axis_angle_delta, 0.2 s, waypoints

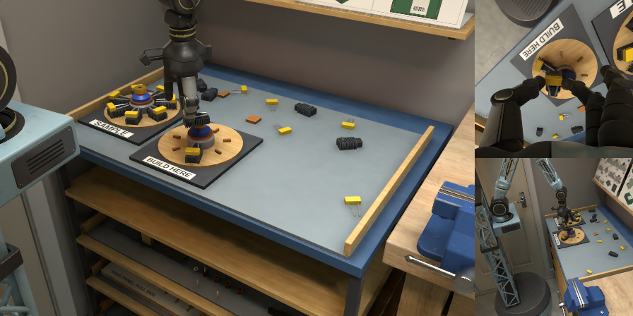R 513 -140 156, 0 0 -100, 73 69 0, 29, tips 0 -28 175, 30 94 176, 0 24 178, -30 94 177. Camera -413 -760 718, 75 39 -54, 46 -89 0

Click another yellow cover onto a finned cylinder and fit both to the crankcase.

position: 3.0 7.2 0.0; rotation: 0.00 0.00 -1.00 28.8; gripper: 1.5; thumb: 0.0 1.5 -0.5; index: 0.0 0.0 0.0; middle: 0.0 -2.1 -0.8; ring: 0.0 0.0 0.0
